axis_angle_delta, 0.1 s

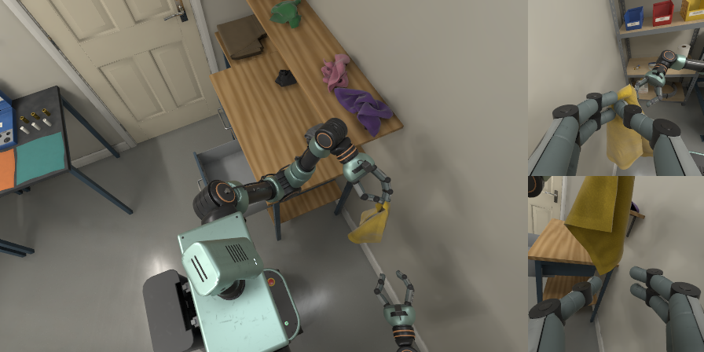R 515 -117 1087, 36 92 -18, 89 -28 37, 34, tips 0 -26 145, 12 25 146, -12 25 146. L 519 78 1329, 34 -83 -44, -93 -24 -26, 0, tips 0 6 145, 12 -6 146, -12 -7 146. Base. Camera 138 -121 2148, 10 43 -90, 93 -36 -6

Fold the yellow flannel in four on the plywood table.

right position: 0.0 0.0 0.0; gripper: 3.3; thumb: 0.0 0.0 0.0; index: 0.0 0.0 0.0; middle: 0.0 0.0 0.0
left position: 0.0 0.0 0.0; thumb: 0.0 -2.2 -1.3; index: 0.0 1.7 -0.9; middle: 0.0 1.7 -0.9
base: 0.0 0.0 0.0
